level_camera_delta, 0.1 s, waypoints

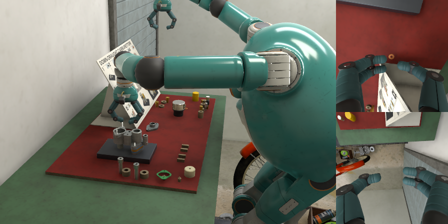R -23 312 1790, -1 100 0, -98 -1 18, 42, tips 0 -30 129, 12 29 130, -12 29 130. L -144 558 1218, 0 100 1, -99 0 11, 20, tips 0 19 129, 12 -18 130, -12 -18 131. Base. Camera 610, 1 39 92, 100 -2 0

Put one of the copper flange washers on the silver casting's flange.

R500500499499501500499t500500500i500500500m500500500 L500516500500500500499i500500500m500500500 B501500500
